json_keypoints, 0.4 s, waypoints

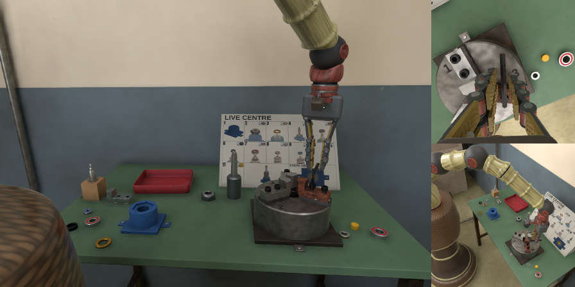R 612 -486 926, 0 0 -100, -25 -97 0, 17. Base. Camera -81 -373 1168, 93 22 -28, 23 -97 -1
{"arm": {"points": [611.9, -486.7, 1046.2, 616.7, -468.5, 926.2, 607.4, -504.3, 926.1]}, "base": [0.0, 0.0, 0.000]}

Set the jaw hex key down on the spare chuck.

{"arm": {"points": [611.1, -487.3, 1038.5, 616.1, -469.1, 918.5, 606.8, -504.9, 918.4]}, "base": [0.1, 0.0, 0.000]}
